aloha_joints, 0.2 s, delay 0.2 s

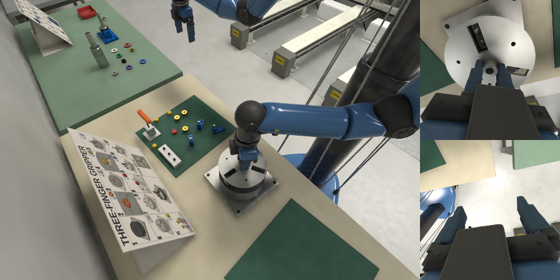R joints 72 27 78 0 -105 -72, 243 -704 227, 0 0 -100, 0 -100 0, 94. L joints -40 16 79 0 -95 11, 431 -76 138, 0 0 -100, -48 -87 0, 28. Torso joints 845. Base. Camera 698 161 763, -31 -49 -82, -81 58 -5
[-0.693, 0.282, 1.375, 0.001, -1.656, 0.188, 0.29, 1.250, 0.473, 1.363, 0.000, -1.836, -1.250, 1.00, 0.845, 0.000, 0.000, 0.000]

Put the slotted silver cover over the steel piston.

[-0.693, 0.279, 1.336, 0.004, -1.614, 0.191, 0.19, 1.250, 0.472, 1.363, 0.000, -1.836, -1.250, 1.00, 0.845, 0.000, 0.000, 0.000]
